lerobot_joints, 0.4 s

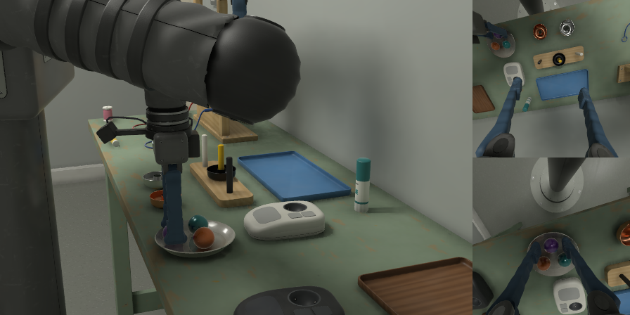R joints 76 29 -105 137 -146 102 -107, 274 -76 34, 1 0 -100, -11 99 0, 47. L joints 105 45 -90 124 -113 113 -145, 404 158 261, 0 0 -100, 12 99 0, 124. Camera 303 -968 421, 8 95 -30, 100 -8 -1
{"right_j1.pos": 76.3, "right_j2.pos": 29.4, "right_j3.pos": -105.2, "right_j4.pos": 137.1, "right_j5.pos": -146.2, "right_j6.pos": 101.7, "right_j7.pos": -107.1, "right_grip.pos": 38, "left_j1.pos": 104.9, "left_j2.pos": 45.0, "left_j3.pos": -90.3, "left_j4.pos": 123.8, "left_j5.pos": -112.8, "left_j6.pos": 113.2, "left_j7.pos": -145.3, "left_grip.pos": 100}

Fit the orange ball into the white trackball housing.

{"right_j1.pos": 77.1, "right_j2.pos": 29.5, "right_j3.pos": -104.1, "right_j4.pos": 137.9, "right_j5.pos": -145.1, "right_j6.pos": 102.6, "right_j7.pos": -106.2, "right_grip.pos": 39, "left_j1.pos": 104.8, "left_j2.pos": 45.1, "left_j3.pos": -90.3, "left_j4.pos": 123.8, "left_j5.pos": -112.8, "left_j6.pos": 113.2, "left_j7.pos": -145.3, "left_grip.pos": 100}
